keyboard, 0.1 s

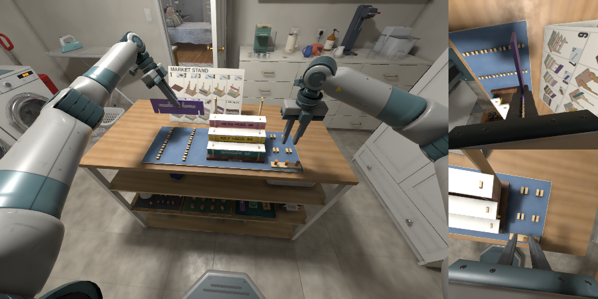R 258 411 459, 1 100 8, 100 0 -8, 32. L -221 368 670, 47 88 -4, 8 0 100, 6. Base. Head 4 45. Camera 1389, 0 71 70, 100 0 0

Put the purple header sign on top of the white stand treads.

R> a6 f8 s3 k4 L> d1 r22 s4 x6
